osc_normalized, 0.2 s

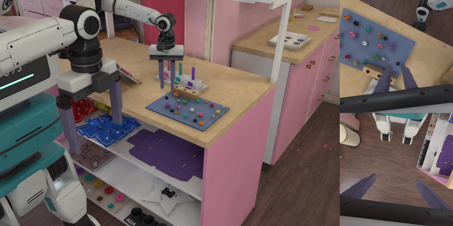R 371 37 236, 0 0 -100, 0 100 0, 128. L 193 593 77, 0 1 -100, -88 -47 0, 30. Base. Camera 853 -380 665, -47 71 -52, 84 55 -1

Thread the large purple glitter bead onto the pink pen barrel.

[0.000, 0.000, 0.000, 0.000, 0.000, 0.000, -1.00, 0.130, -0.199, -0.091, 0.000, 0.000, 0.000, 0.53, 0.000, 0.000, 0.000]
